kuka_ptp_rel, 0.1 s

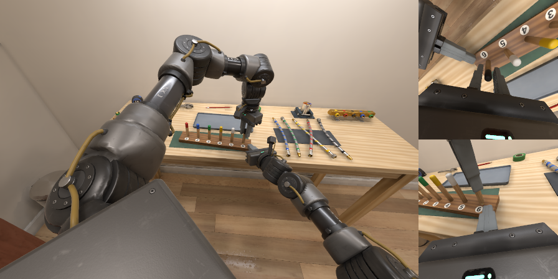R joints 60 -21 -80 49 -10 -14 -122, 593 354 33, 45 83 -33, 88 -47 0, 0. L joints 110 37 -123 74 -75 21 119, 600 401 81, -1 0 -100, 10 99 0, 23. Torso joints 650. Camera 103 64 535, 49 58 -65, 76 -64 0

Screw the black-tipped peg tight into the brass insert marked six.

L: PTP_REL {A1 -0.91, A2 0.49, A3 2.24, A4 -0.42, A5 -1.57, A6 -1.12, A7 11.14}
